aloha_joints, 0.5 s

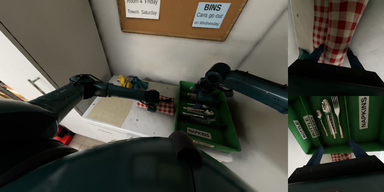R joints 77 35 -85 96 68 -83 -29, 517 -141 157, 21 -1 -98, -98 -2 -21, 83. L joints 63 27 -95 95 -143 70 -8, 500 81 33, 45 1 -89, -89 -2 -45, 76. Torso joints 507. Base. Camera 103 24 582, 62 20 -75, 31 -95 0
[1.101, 0.464, -1.661, 1.659, -2.504, 1.221, -0.132, 0.69, 1.340, 0.609, -1.487, 1.671, 1.184, -1.447, -0.514, 0.76, 0.507, 0.000, 0.000, 0.000]

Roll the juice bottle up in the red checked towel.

[1.097, 0.461, -1.662, 1.652, -2.509, 1.221, -0.124, 0.51, 1.340, 0.609, -1.487, 1.670, 1.184, -1.447, -0.514, 0.76, 0.507, 0.000, 0.000, 0.000]
